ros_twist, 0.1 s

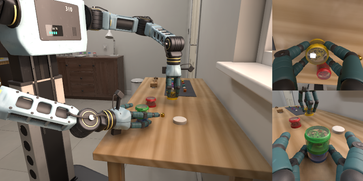R 460 18 818, 30 93 -19, 95 -31 0, 112, tips 19 -66 131, 19 66 131, -19 30 137, -19 -30 137. L 491 268 838, 0 0 -100, 41 -91 0, 30, tips 19 21 130, 19 -24 131, -19 -25 131, -19 22 131. Base. Camera 736 -501 1077, -48 84 -27, 87 49 -2

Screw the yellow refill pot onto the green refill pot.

right_twist: {linear: {x: 0.000, y: 0.000, z: 0.000}, angular: {x: 0.00, y: 0.00, z: 0.00}}
right_gripper: {position: 0.112}
right_thumb: {thumb_x: 0.000, thumb_y: 0.000, thumb_z: 0.000}
right_index: {index_x: 0.000, index_y: 0.000, index_z: 0.000}
right_middle: {middle_x: 0.000, middle_y: 0.000, middle_z: 0.000}
right_ring: {ring_x: 0.000, ring_y: 0.000, ring_z: 0.000}
left_twist: {linear: {x: -0.017, y: -0.168, z: 0.097}, angular: {x: -0.01, y: -0.01, z: 2.04}}
left_gripper: {position: 0.015}
left_thumb: {thumb_x: 0.000, thumb_y: 0.000, thumb_z: 0.000}
left_index: {index_x: 0.000, index_y: 0.000, index_z: 0.000}
left_middle: {middle_x: 0.000, middle_y: 0.000, middle_z: 0.000}
left_ring: {ring_x: 0.000, ring_y: 0.000, ring_z: 0.000}
cmd_vel: {linear: {x: 0.000, y: 0.000}, angular: {z: 0.00}}
